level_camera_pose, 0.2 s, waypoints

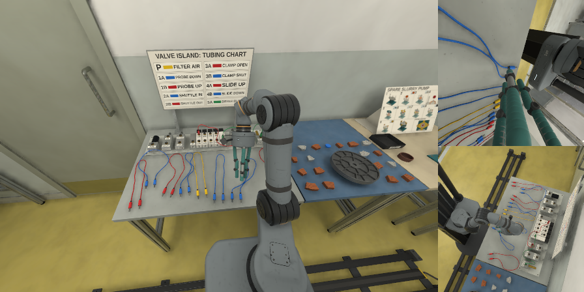R 100 552 379, -2 82 -57, 85 -29 -44, 28. Base. Head -5 44. Camera 633, 0 69 72, 100 0 0
R525638345498582443585471456028 B500500500 E500500

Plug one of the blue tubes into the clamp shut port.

R525641340498576435584466458027 E500502
